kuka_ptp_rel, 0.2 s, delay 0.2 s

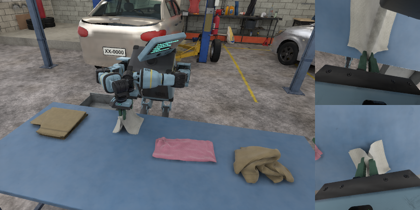R joints 135 8 -88 57 -83 99 49, 631 -59 930, 0 0 -100, 0 -100 0, 10. L joints 139 2 -90 78 105 -94 77, 501 -56 931, -1 0 -100, 1 -100 0, 7. Torso joints 292. Base. Camera 1524 327 1588, -84 -17 -51, -20 98 2

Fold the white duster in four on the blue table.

R: PTP_REL {A1 1.87, A2 -0.88, A3 0.67, A4 -2.14, A5 0.64, A6 1.86, A7 -0.93}
R: GRIP(6.0)
L: PTP_REL {A1 2.37, A2 -0.41, A3 0.50, A4 -1.59, A5 1.94, A6 -1.37, A7 -0.74}
L: GRIP(6.0)
SET_torso({t1 -2.4})
